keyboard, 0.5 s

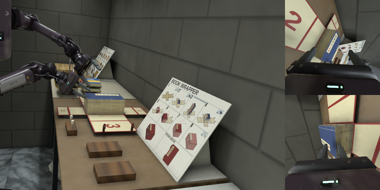R -252 342 1310, 82 50 29, -47 87 -17, 32. L -244 279 1455, 71 57 -41, 50 -82 -28, 110. Base. Camera 457, 3 24 97, 99 -11 0

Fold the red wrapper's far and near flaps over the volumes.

R> a15 f1 s9 q3 l1 z9 L> d25 f8 w5 k1 q1 l2 x12
